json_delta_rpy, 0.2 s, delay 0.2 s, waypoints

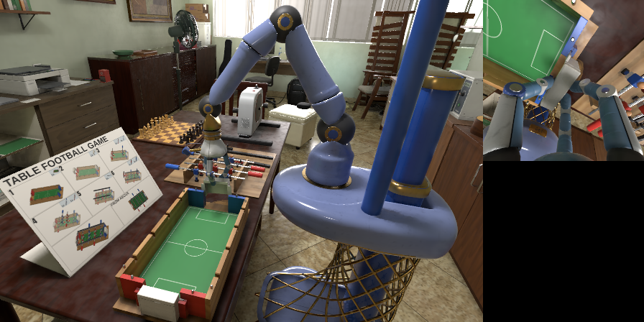R 431 66 127, -9 9 -99, 3 -100 -9, 24, tips 0 -26 146, 13 12 143, -13 12 143. Base. Camera 131 840 620, 23 -86 -45, -96 -27 3

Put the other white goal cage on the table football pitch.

{"arm": {"position": {"x": -0.1, "y": -0.1, "z": -5.4}, "rotation": {"roll": 0.5, "pitch": -3.3, "yaw": 0.0}, "grip": 0.07, "thumb": {"thumb_x": 0.0, "thumb_y": 9.1, "thumb_z": -3.2}, "index": {"index_x": -1.3, "index_y": -4.4, "index_z": -1.2}, "middle": {"middle_x": 1.6, "middle_y": -5.3, "middle_z": -1.7}}, "base": {"forward": 0.0, "left": -0.1, "turn_left": 0.0}}
